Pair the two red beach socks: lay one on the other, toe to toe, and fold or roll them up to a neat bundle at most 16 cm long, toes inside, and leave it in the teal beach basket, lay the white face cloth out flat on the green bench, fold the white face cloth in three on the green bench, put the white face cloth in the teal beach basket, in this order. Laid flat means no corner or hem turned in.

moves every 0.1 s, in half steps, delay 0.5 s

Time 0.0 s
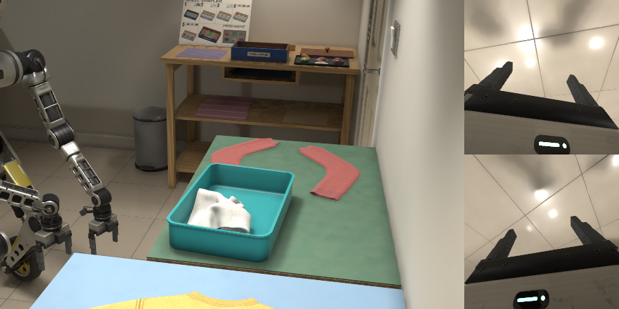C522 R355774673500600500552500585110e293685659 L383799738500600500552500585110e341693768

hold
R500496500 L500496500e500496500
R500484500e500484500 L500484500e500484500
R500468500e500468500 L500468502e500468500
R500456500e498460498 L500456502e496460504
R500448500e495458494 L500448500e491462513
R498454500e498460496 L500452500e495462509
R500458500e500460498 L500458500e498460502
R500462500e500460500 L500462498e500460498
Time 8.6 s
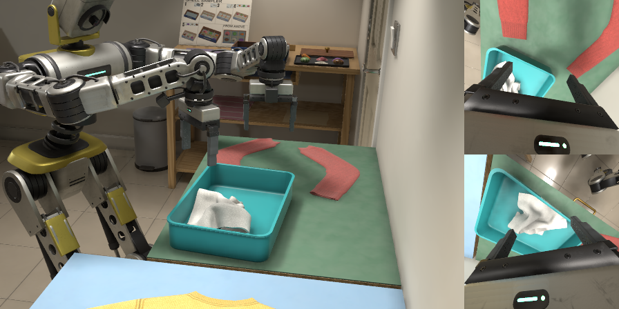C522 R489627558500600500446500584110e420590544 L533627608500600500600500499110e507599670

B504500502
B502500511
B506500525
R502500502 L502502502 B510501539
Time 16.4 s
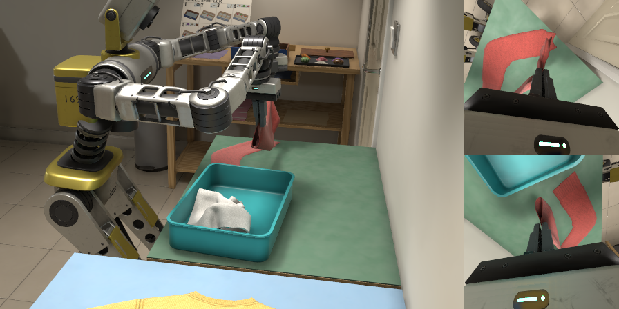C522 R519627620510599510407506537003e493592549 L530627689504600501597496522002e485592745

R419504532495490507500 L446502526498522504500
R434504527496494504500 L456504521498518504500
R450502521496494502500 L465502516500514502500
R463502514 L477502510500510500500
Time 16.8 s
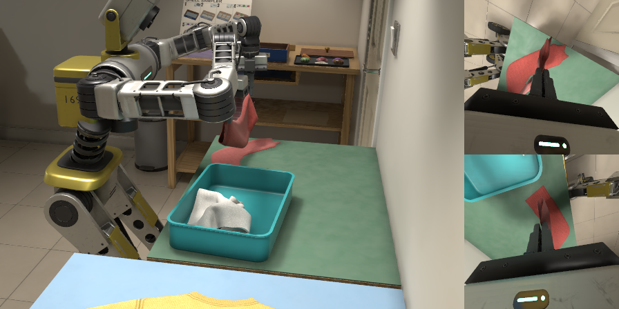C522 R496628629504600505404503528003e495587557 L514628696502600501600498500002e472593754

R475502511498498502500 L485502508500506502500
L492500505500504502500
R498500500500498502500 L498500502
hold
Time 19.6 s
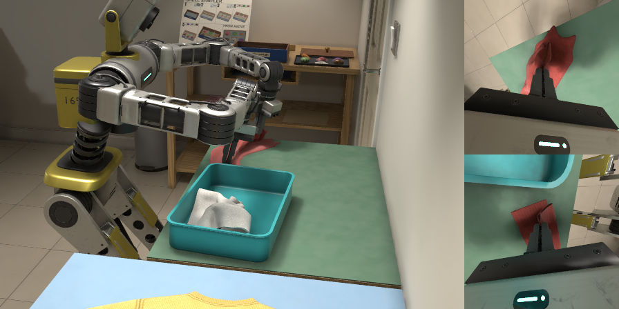C522 R502659625477597498403477495003e495605557 L527659691484597518567524430002e491602740

R514502501500500500519 L509502491500500500523
R514500501 L509500489
R514498503 L509498489
R516498502 L511498485
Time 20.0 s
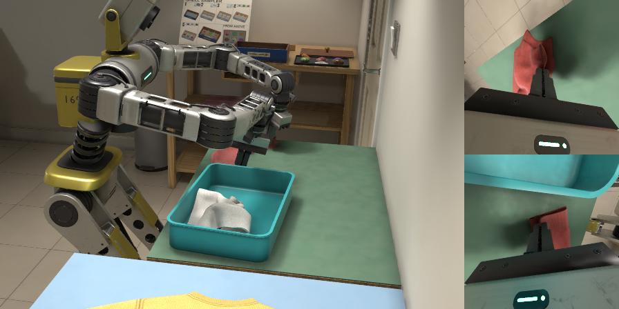C522 R510666622474597498404474491003e495608557 L535666688484597520560526425002e497605732

R522498502 L514498480
R528486503 L518484478
R528468503 L518470478500496500503
R516450502 L511460493500480498500
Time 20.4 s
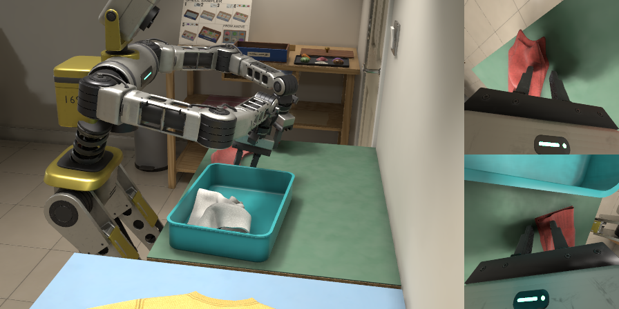C522 R513666622474596498404474491034e495608558 L537666686484597520560526425034e499606729

R504440502500500498500 L503456510499462494505
R494444503 L501468528499436490500
R488450501e502468496 L498482536499416490505
R488454501 L496490541499406488500
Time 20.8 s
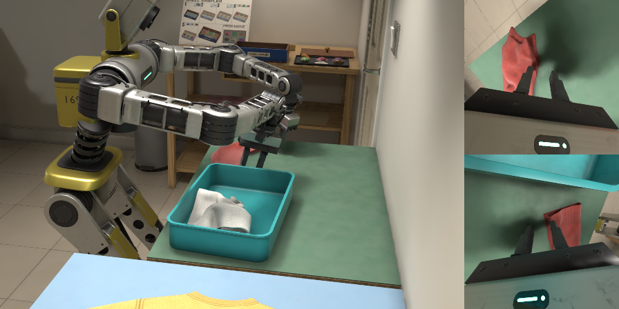C522 R518664622474596498404474491034e496608561 L540664682484597520561526425035e501605725

R486456501 L496492541499404488505e463496550
R486456503 L498492540497404488500e459492550
R486456499500500500504 L498494538497406488504e462494544
R480460486502502500500e494476479 L498494534499416490500
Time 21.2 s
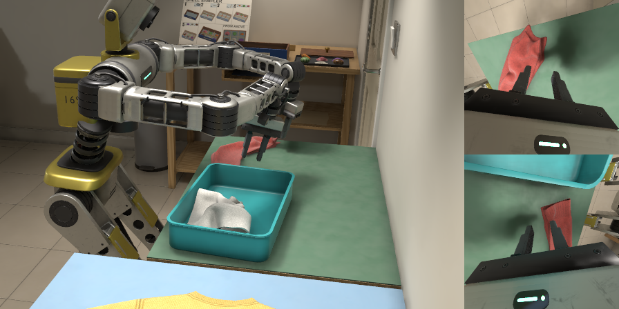C522 R518650623475597498404475491034e497600561 L541656686482598512589521461047e499603729

R474464466504506496516e485476453 L499494530499430492500
R465472431505510491500e467484413 L498496518499458494500
R454478400509514489517 L499498508500482498500
R446482383511516487500
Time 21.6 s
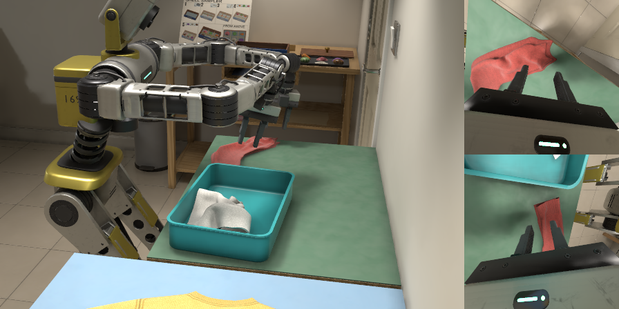C522 R515640623475597498404475491038e497595560 L540654695488599499594512531056e490602740

R443484377511516487516
R443486375511518487500
R445486375511518487517
R445486377511516487500e340506410
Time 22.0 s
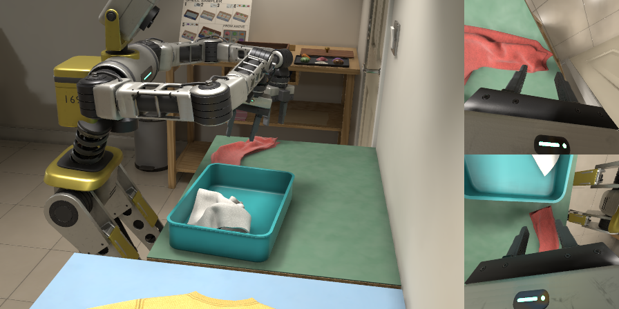C522 R509634612480598502402480496068e493591549 L540653699494600495579508561056e485602744

R446486383509516487506e332502433
R456488408507512491500
R472494439505508493500
R489498469
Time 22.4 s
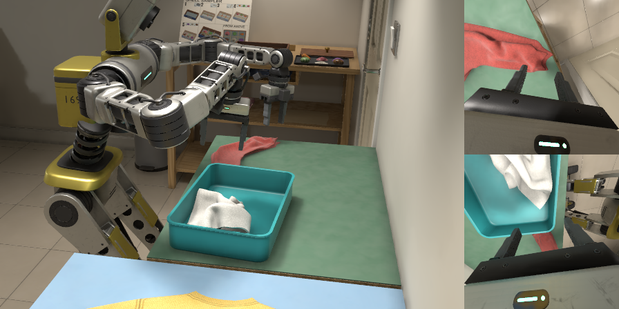C522 R495630582494599514401492510104e462594514 L540653699493600495578508562056e485602745

hold
R500500498
hold
L500502500
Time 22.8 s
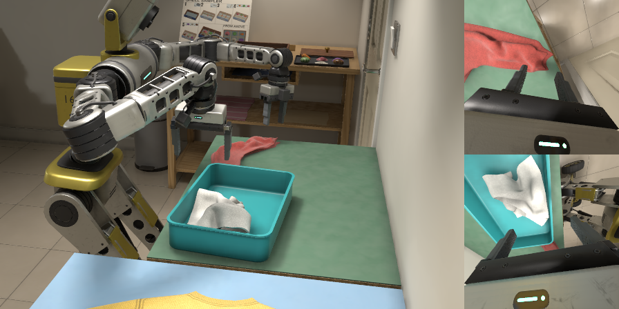C522 R486628563503598521402499518110e437594504 L540653699493600495578508562056e485601745

L500512498
L498526498
L498542498
L498554500
L498552500
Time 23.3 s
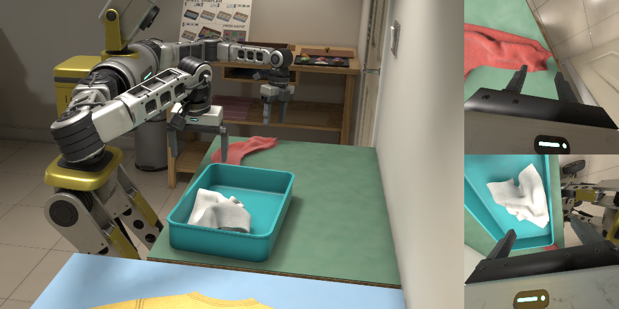C522 R485628560504598521402500519110e431594503 L540653699493600495578508562056e485602745

L498544498
L500530498
L500518500
L496508498
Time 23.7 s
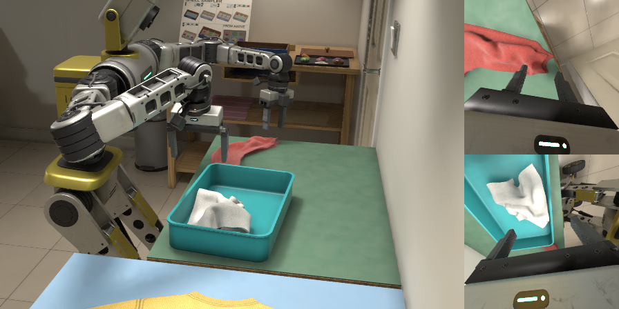C522 R485628560504598521402500519110e431594503 L540658699493600495578508562056e485603745

L491506495500500500482
L487506491
L485506489500500502468
L487506491
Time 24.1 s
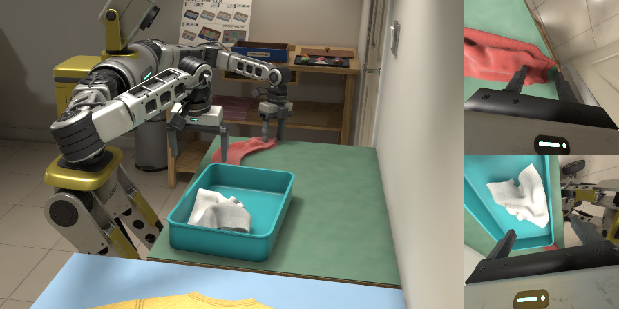C522 R485628560504598521402500519110e431594504 L539668699493600495578508562056e485607744

L489506495500500502490
L487506491498500502491
L489508493500500500495
L489508495500500502495
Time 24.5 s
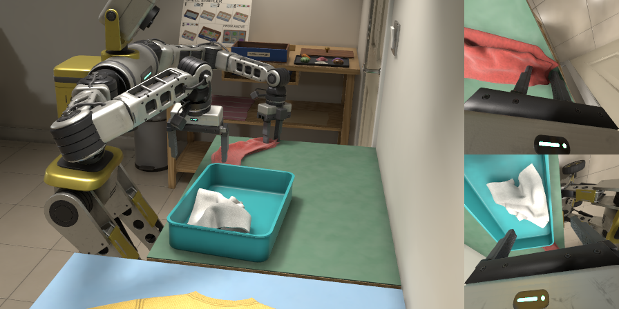C522 R485628560504598521402500519110e431594503 L538669698494600495578507562037e485607744

hold
L496508500500500502500
hold
hold
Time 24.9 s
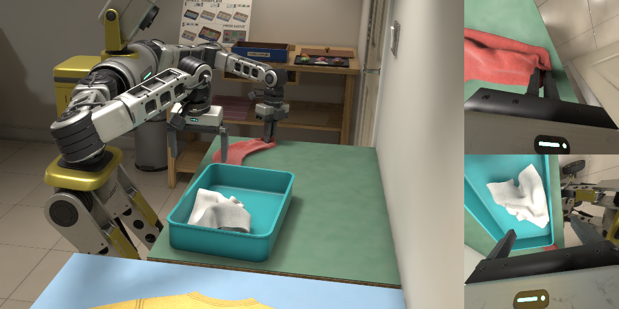C522 R485628560504598521402500519110e431594504 L536668696494600495578508562010e484607745

hold
L493500495502498502500
L489488489502496500500
L486468481502494498500
L485450473504490496500
L480440464507486493500
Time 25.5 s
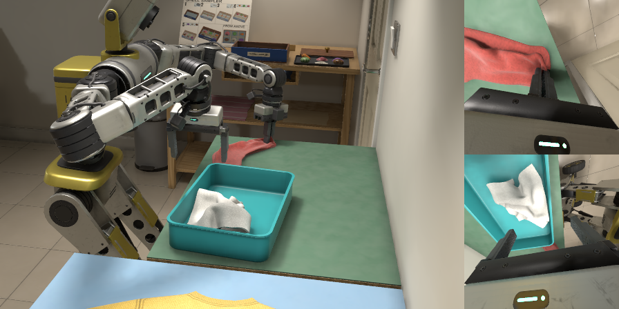C522 R485628560504598521402500519110e431594503 L536668695494600495578508562004e484607745

L476438460507484491500e513476491
L478448466505486493500e513478491
L486466477504490496500
L493484489502494500500
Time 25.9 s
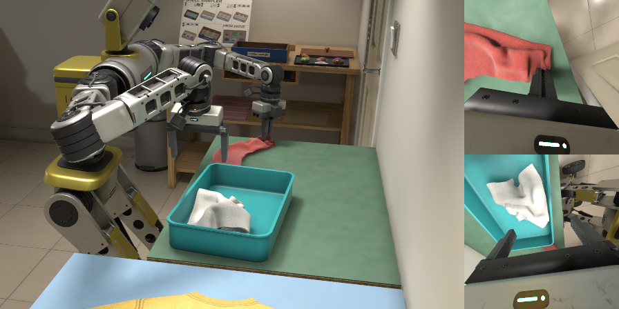C522 R485628560504598521402500519110e431594504 L533662691496600497575505566004e485605745

L498494496
hold
hold
L493490487502496498500
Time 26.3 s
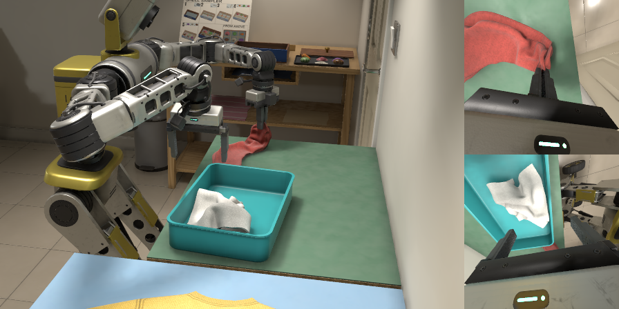C522 R485628560504598521402500519110e431594503 L528651684502600501567498574004e487601743

L485476471505488493500
L473464451509480489500
L461460434511474489500
L454474422513470487500e556478434
L453496418514468484500e556462418
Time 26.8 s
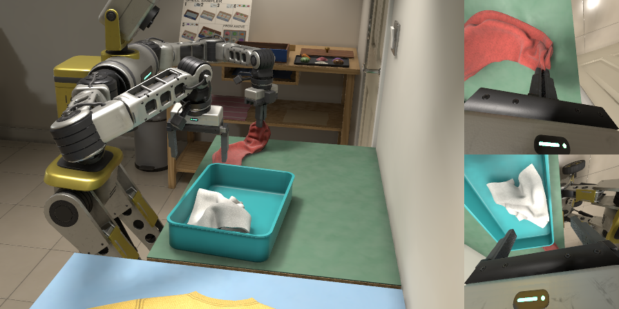C522 R485628560504598521402500519110e431594503 L528650683501600502566498575004e488601742

L454522420512466485500e551458410
L456542424513468487500e546464401
L459558432511472487500e539488393
L464566439509474489500e530510402
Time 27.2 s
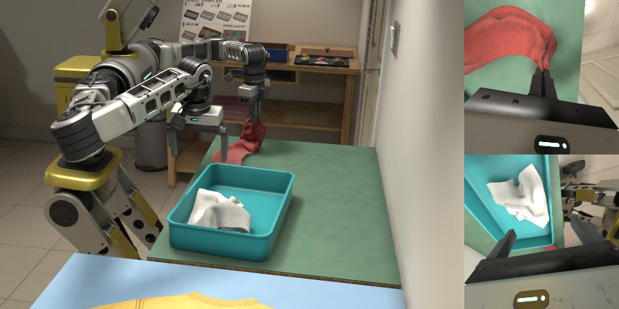C522 R485628560504598521402500519110e431594503 L521642671509599510553487584004e497597732

L471564451507478491500e519526412
Re500500500 L478554460505484491500e513534430
L485540471503488494500
L490526483502492498511
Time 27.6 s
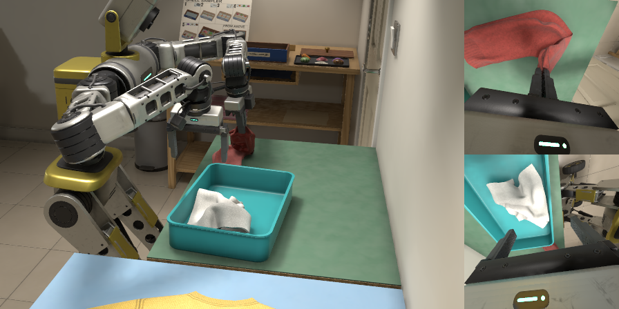C522 R485628560504598521402500519110e431595504 L512647656515596522532474591004e506591716

L493514491
L495504492500500500515
L495500492
L495498490498500500500
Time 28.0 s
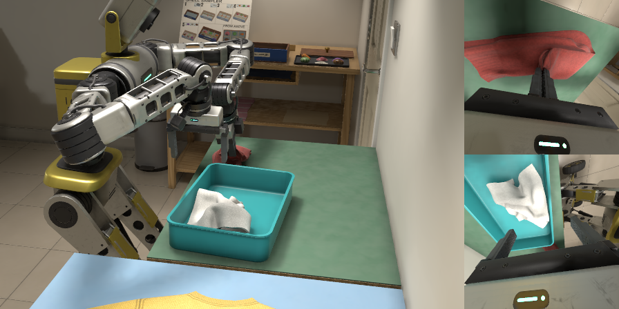C522 R485628560504598521402500519110e431595504 L506660644518593531515466593004e511595696

L493490489494500503500
L490478485487500507500
L490458483475502515500
L491446489468502519505
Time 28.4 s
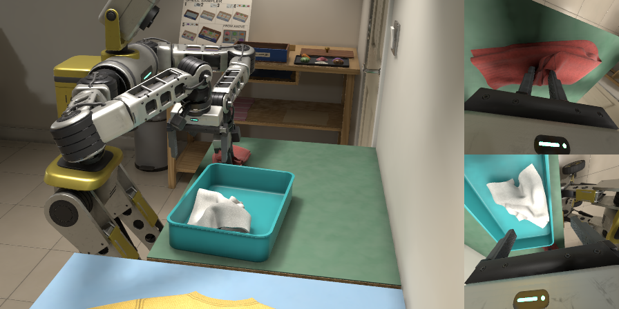C522 R485628560504598521402500519110e431594503 L504664641518593533511465593030e511598692

L498448520468502517500
L509460553469504515508
L517478583475508513500
L518494601479510510508
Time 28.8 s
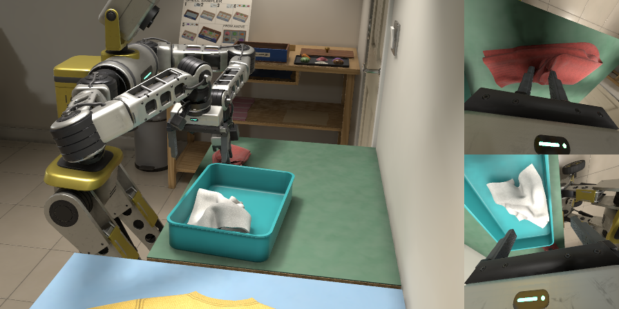C522 R485628560504598521402500519110e431594503 L502662639516595528512470595030e511598692

L519500605481510508500
L518502601484510506503
L516502579488508503500
L509500551492504503500
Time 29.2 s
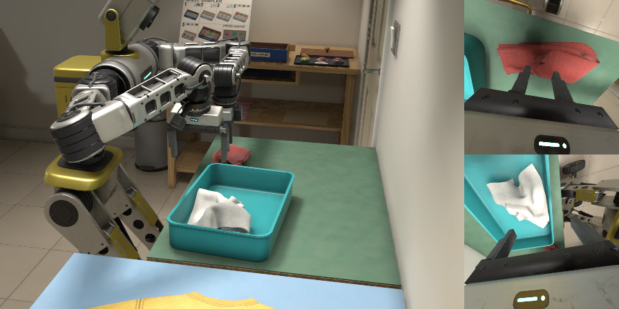C522 R485628560504598521402500519110e431594503 L502651643504600504516495599043e507596712

L505500526
hold
hold
L502500500500500500500
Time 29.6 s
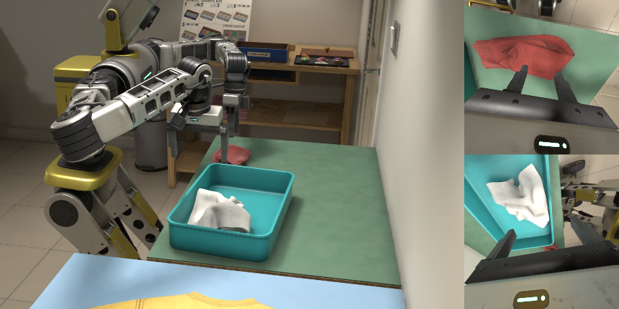C522 R485628560504598521402500519110e431594503 L507650667497599488524513596054e486599745

hold
L500500500
L500502500e502492498
L502514500
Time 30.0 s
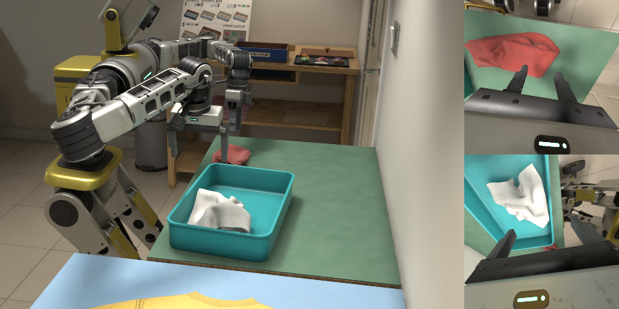C522 R485628560504598521402500519110e431594503 L507650672496599485525515596054e482599747

L504528502
L504548504
L508562503
L506562501
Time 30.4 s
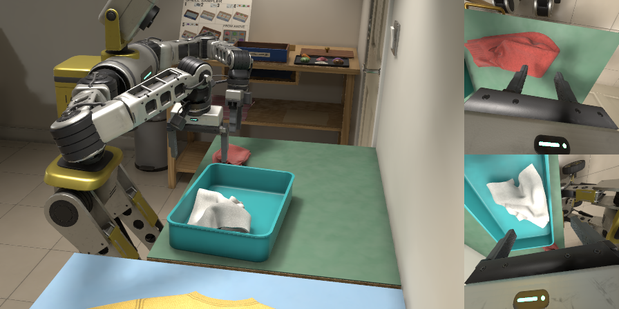C522 R485628560504598521402500519110e431594504 L508650672496599485525516596054e482599747

L502552502
L502534500
L500520498
L499508494
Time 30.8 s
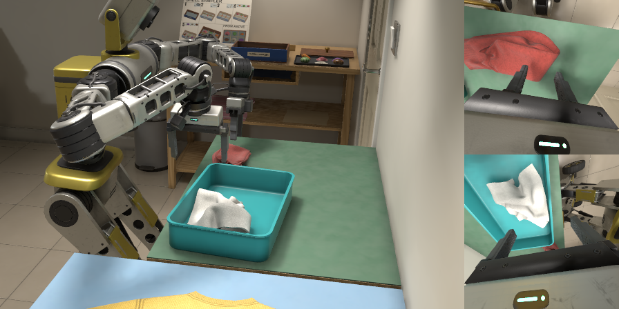C522 R485628560504598521402500519110e431594503 L509658673496599485525515596054e482601747

L497508490500500502482
L497508486
L497506488498500500481
L497506488
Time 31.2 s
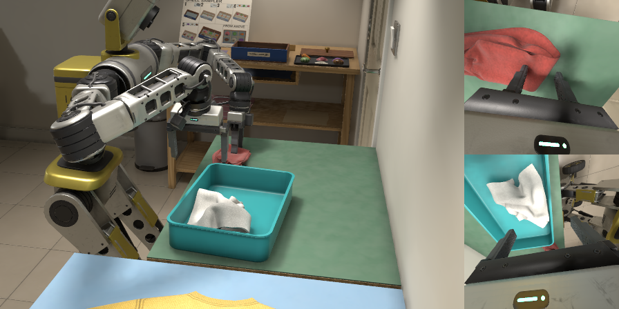C522 R485628560504598521402500519110e431594503 L509668673496599485525515596054e482605747

L497508492502500500490
R502500500 L495508490502500500491
L495508490500500500495
L497508492500500502495
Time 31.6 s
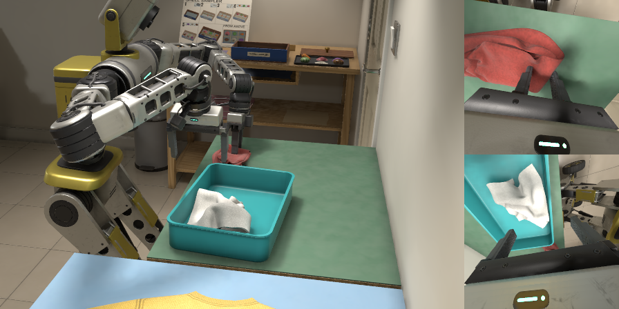C522 R485628560504598521402500519110e431594503 L509668670496599485525516595022e484605745

hold
hold
hold
hold
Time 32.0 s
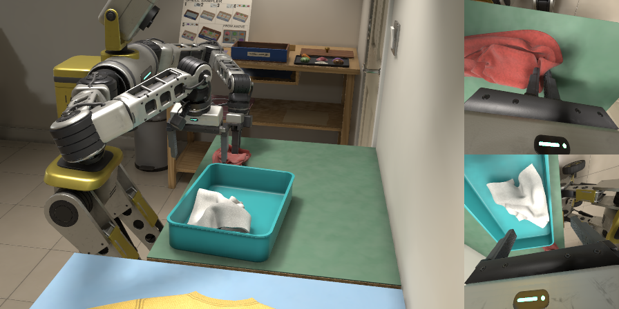C522 R485628560504598521402500519110e431594504 L508668668497599485525516595007e485606744

L497502492
L497492486504498500500
L500474478508494497500
L499454468510490497500e538478462
L497444456516486496500e553468446
L497442448520484496500
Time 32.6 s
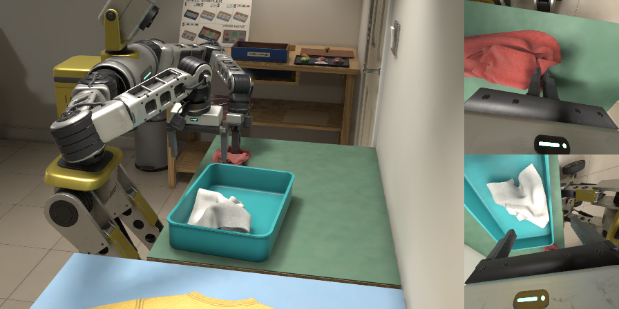C522 R485628560504598521402500519110e431595503 L508668668496599485525515596007e486606744

L498448438522482496500
L497458432524480496500
L497478428528478495500
L496500426528476495500
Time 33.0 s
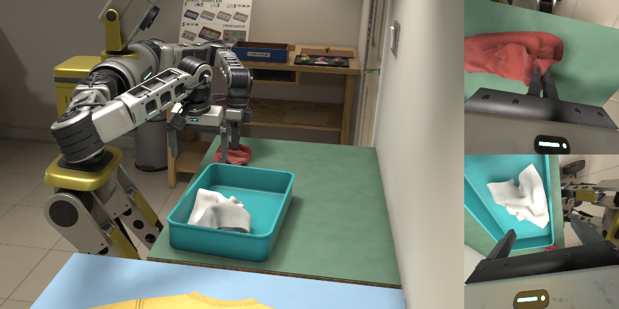C522 R485628560504598521402500519110e431595503 L508660662498600491520509598007e491604739

L496522426525478493500e526490377
Re500496500 L495536432523480494500e512484380
L496544444520482496500e504498397
L497544456516486496500e498514420
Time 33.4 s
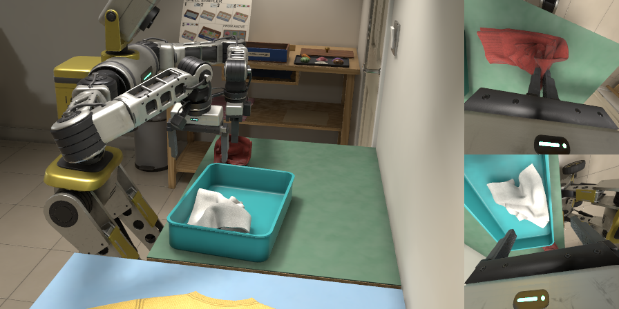C522 R486628560504598521402500519110e431595504 L507650646501599512503488599007e508596712

L499536470510492497500
L500520482504496498511
L499508490502498500500
L499504492500498500518
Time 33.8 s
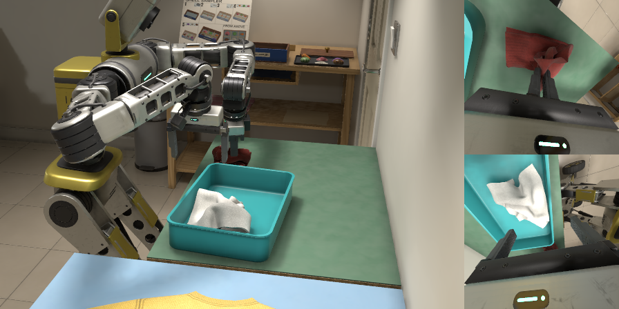C522 R486628560504598521402500519110e431594503 L507657631502595531487470594007e511594686

L499502490
L499498490
L499488486492502501500
L500476482484502500500
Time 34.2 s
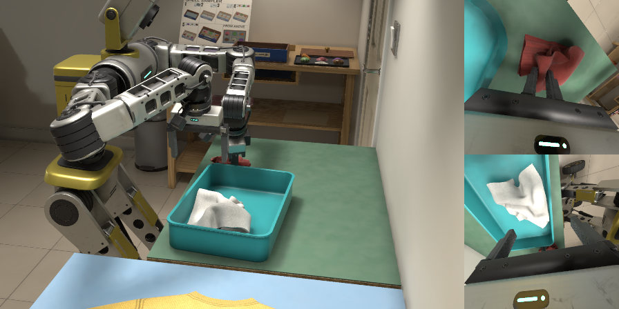C522 R485628560504598521402500519110e431594503 L506662627501593536482465592018e511597677

L500456482472500501500
R500500504 L503438492462500502505
R504498518498498500500 L511432529464500504500
R510498537496496500500 L519436570470500503505
